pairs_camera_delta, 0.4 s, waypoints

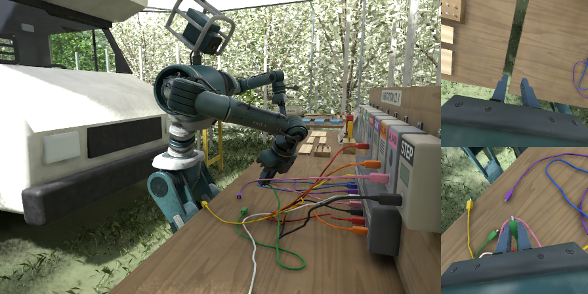R 138 105 943, -30 74 61, 83 -12 55, 14. L 324 -151 1532, 21 97 11, -35 18 -92, 28. Base. Camera 368, -2 -98 -18

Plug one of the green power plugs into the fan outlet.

R: position x=+35 y=-13 z=+40 rotation rx=-0.2 ry=+24.3 rz=+3.9 grip=-14 | L: position x=+0 y=+0 z=+0 | base forward=+0 left=+0 turn_left=+0.0
